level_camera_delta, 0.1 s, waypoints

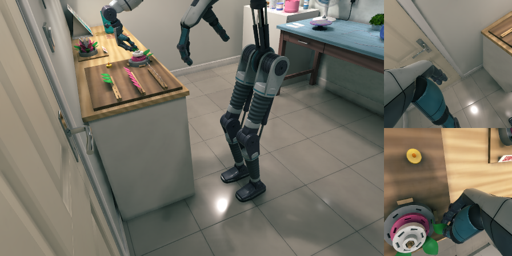R -427 498 1742, 79 61 -8, -52 72 45, 0, tips 21 47 153, 34 65 154, 9 65 154. L 26 251 822, 27 96 12, 87 -30 39, 119, tips 22 14 152, 30 -130 154, 6 -130 154. Base. Camera 1398, -4 56 83, 100 7 0

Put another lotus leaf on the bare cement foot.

R501502500500500500500t500505498i499497499m500496498 L500500500500500501500 B500500500
